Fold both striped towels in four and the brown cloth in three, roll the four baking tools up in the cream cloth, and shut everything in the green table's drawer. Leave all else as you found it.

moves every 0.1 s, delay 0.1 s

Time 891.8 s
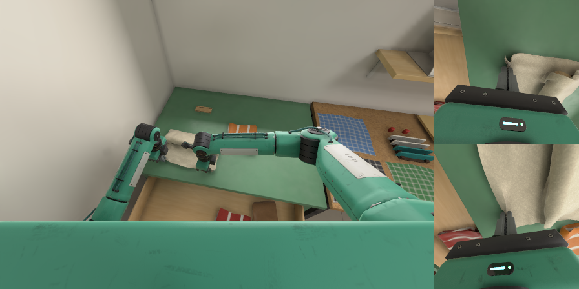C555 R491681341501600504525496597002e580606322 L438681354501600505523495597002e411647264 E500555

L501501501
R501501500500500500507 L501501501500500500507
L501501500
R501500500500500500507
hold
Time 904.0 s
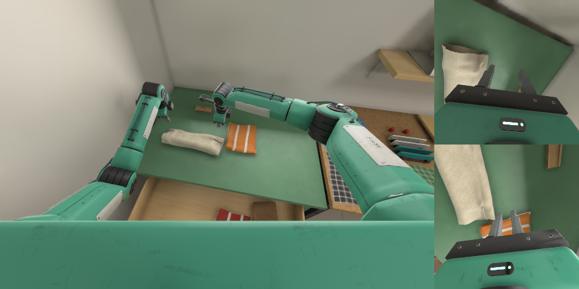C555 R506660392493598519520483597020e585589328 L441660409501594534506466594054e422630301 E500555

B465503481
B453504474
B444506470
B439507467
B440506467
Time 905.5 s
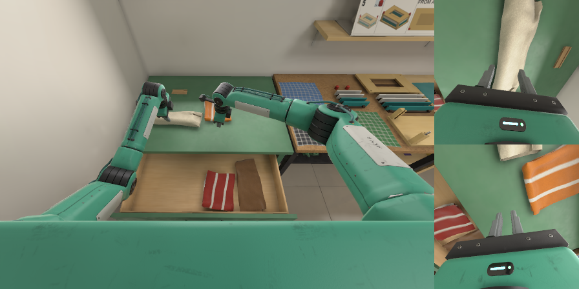C555 R506660392493598519520483597020e585589328 L441660409501594534506466594054e423629300 E500555

hold
hold
hold
hold
hold
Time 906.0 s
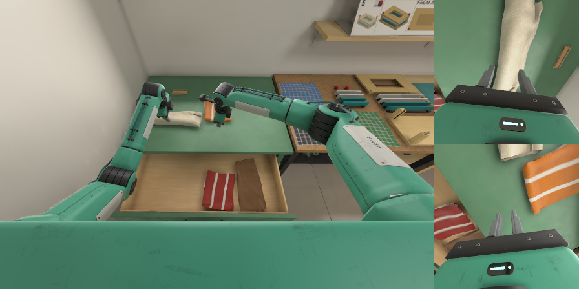C555 R506660393493598519520483597020e585589328 L441659410501594534506466594054e423630301 E500555

L500501501
L499505503501500500500
L498508506
L498511507502500500500
L498514508502501499500
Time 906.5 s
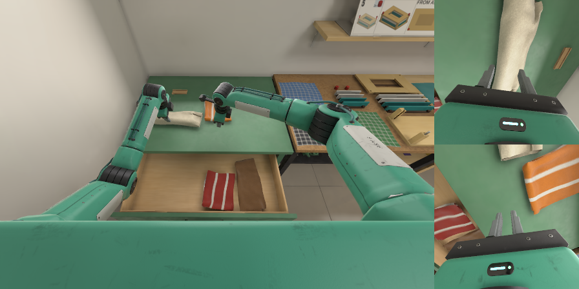C555 R506659393493598519520483597020e585589328 L440662412501594535506465593054e423629301 E500555

L498518507502501499500
L498517506
L499515503
L500511502
L500507501
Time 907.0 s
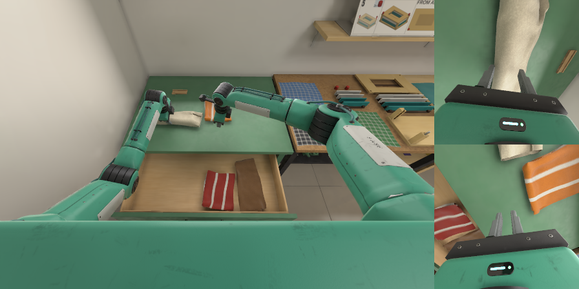C555 R506659393493598519520483597020e585589328 L439671415503593537506463593054e424629302 E500555

L500503500
hold
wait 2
L501500499
L501502499
L500504499
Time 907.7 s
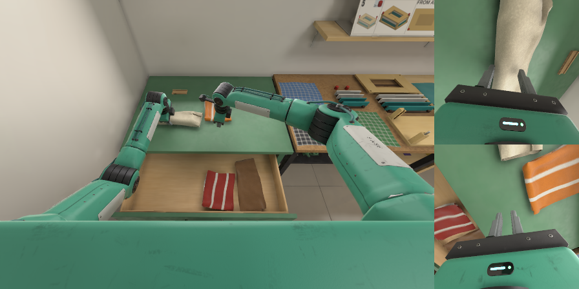C555 R506659393493598519520483597020e585589328 L439673416503593537506463593054e425629302 E500555

L500504499
L500503499501500500500
L501501499501500500497
hold
hold
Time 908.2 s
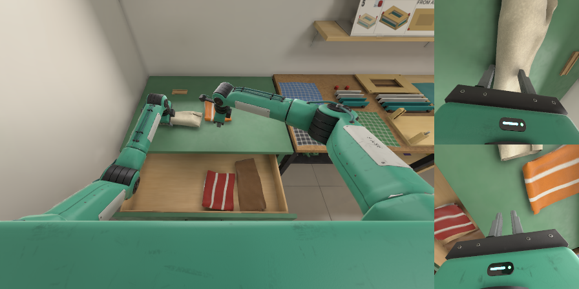C555 R506659393493598519520483597020e585589328 L439676416503593538506462592051e425629302 E500555

hold
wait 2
L500499499500500500495
hold
hold
L500499499500500500495
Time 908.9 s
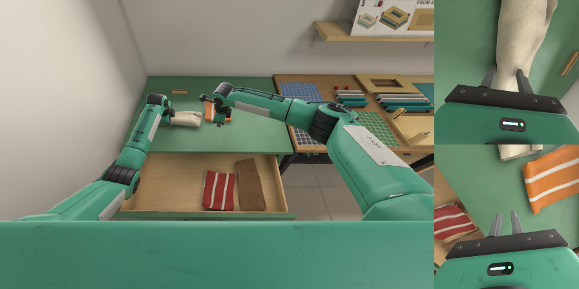C555 R506659393493598519520483597020e585589328 L439676416503593538506462592046e425629302 E500555

hold
L500499499500500500495
hold
L500498499500500500495
hold
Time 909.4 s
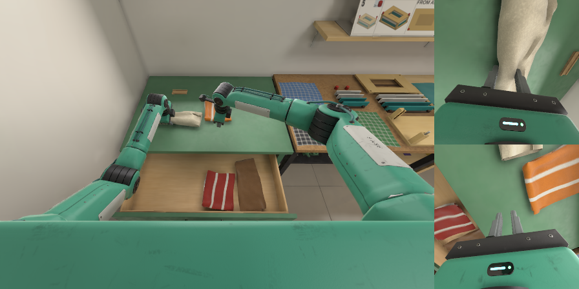C555 R506659393493598519520483597020e585589328 L439676416503593538506462592037e425629302 E500555

hold
L501499499
hold
hold
L500500499
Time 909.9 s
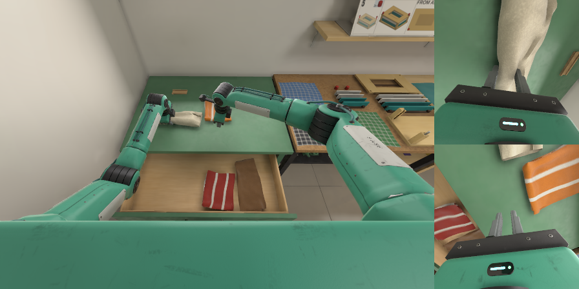C555 R506659393493598519520483597020e585589328 L439676416503593538506462592037e425629302 E500555

hold
hold
hold
hold
hold
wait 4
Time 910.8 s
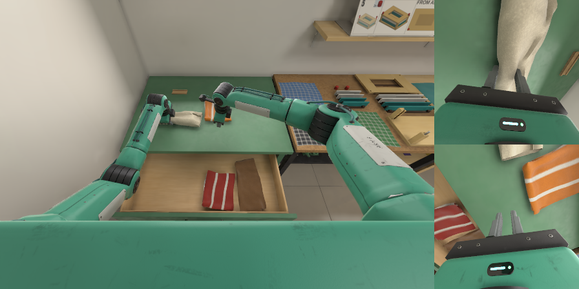C555 R506659393493598519520483597020e585589328 L439676416503593538506462592037e425629302 E500555

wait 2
L501498499500500501504
L501497499
L501494500
L500492501
L500490502
L500489501
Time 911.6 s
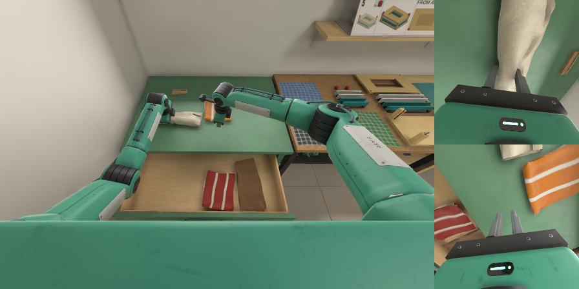C555 R506660393493598519520483597020e585589328 L439675416502593537506463592037e425629302 E500555

L500488502
L500489502
L501489503
L501489503
L500489503500499500500
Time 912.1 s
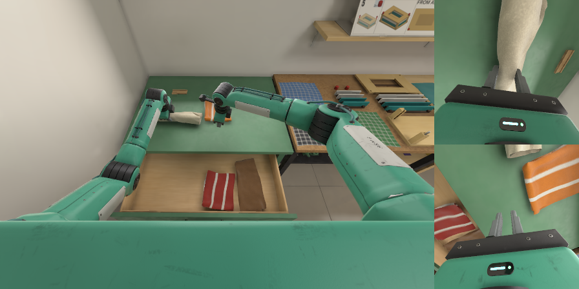C555 R506659393493598519520483597020e585589328 L439669418502593537506462592037e425627305 E500555

L500490503
L501491504
L501491504
L500491504
L500492503
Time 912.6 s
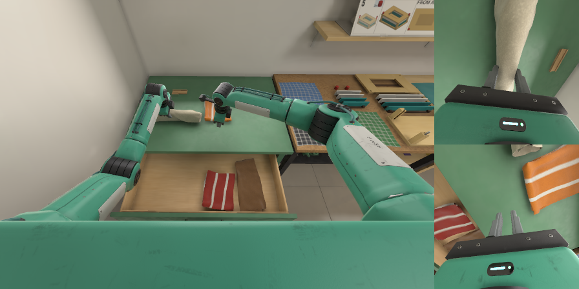C555 R506659393493598519520483597020e585589328 L439666420502593537505463593037e426625307 E500555

L501494502
L501495501
hold
hold
hold
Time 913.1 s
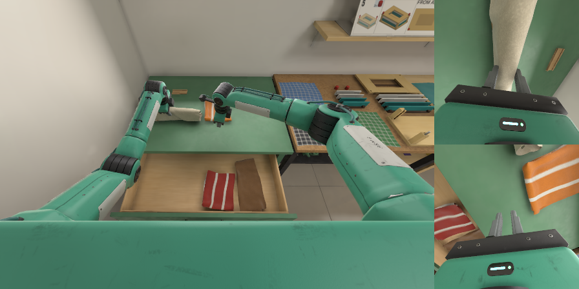C555 R506659392493598519520483597020e585589328 L439664422502593537505463593037e426623309 E500555

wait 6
R501499501501502500540
R501500504501505501500
R500501506502509502500
R501502508503511502500
R501502511503513502500
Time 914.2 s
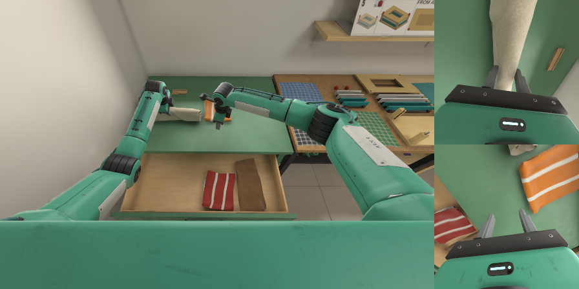C555 R506660394493598521527482595060e584590328 L439664422502593537505463593037e426623309 E500555

R501502512504515502500
R500503513504517502500
R500503512504517503500
R501503512504517503500
R501502511505516503500
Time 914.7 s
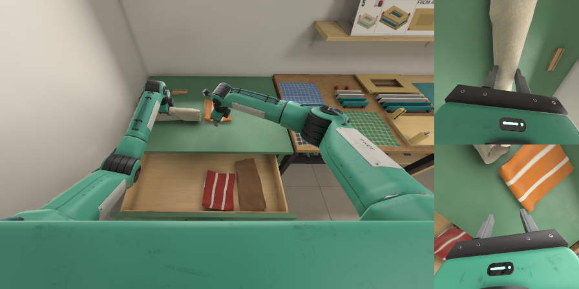C555 R506662401496596528553478582060e580592328 L439664422502593537505463593037e427623308 E500555

R500502512505516503500
R500502511504516503500
R500502510504516505500e488503501
R500503510504516506500e491503499
R501503510504515507500e492504499
